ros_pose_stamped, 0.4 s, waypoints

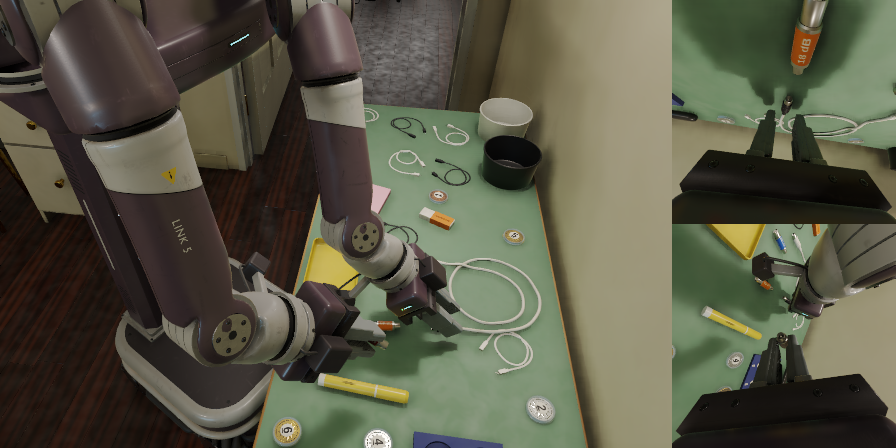R 539 -137 134, 29 68 -67, 14 66 74, 13. L 578 24 33, 54 36 -76, -55 84 1, 26. Base. Camera 725 -437 660, -44 57 -69, 79 61 0
right_pose: {position: {x: 0.5393, y: -0.1367, z: 0.1340}, orientation: {x: 0.126, y: 0.905, z: 0.393, w: 0.107}}
right_gripper: {position: 0.0128}
left_pose: {position: {x: 0.5779, y: 0.0239, z: 0.0329}, orientation: {x: -0.267, y: 0.899, z: 0.103, w: 0.331}}
left_gripper: {position: 0.0260}
base: {forward: 0.0000, left: 0.0000, turn_left: 0.000}

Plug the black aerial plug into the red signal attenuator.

right_pose: {position: {x: 0.5391, y: -0.1369, z: 0.1341}, orientation: {x: 0.125, y: 0.904, z: 0.394, w: 0.107}}
right_gripper: {position: 0.0000}
left_pose: {position: {x: 0.5802, y: 0.0245, z: 0.0213}, orientation: {x: -0.266, y: 0.899, z: 0.102, w: 0.332}}
